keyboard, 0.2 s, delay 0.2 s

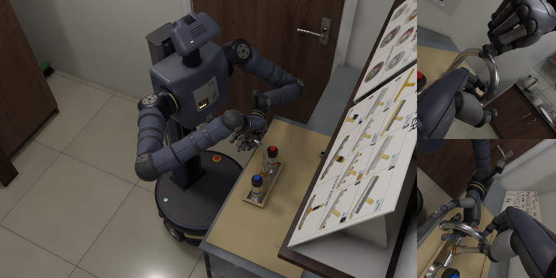R 81 1301 1048, 21 97 -12, 47 0 88, 4, tips 15 34 124, 16 61 125, 7 45 63, -10 42 56, -22 42 51. L 16 1368 1079, -83 17 -54, -54 0 84, 20, tips 15 -22 125, 15 -71 126, 6 -44 74, -10 -40 66, -21 -39 59. Base. Camera 1556, -5 77 63, 100 7 0

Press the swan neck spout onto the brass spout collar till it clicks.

R> x2 thumb -1 -12 3 index -2 14 4 ring 0 -2 0 L> d21 r4 w14
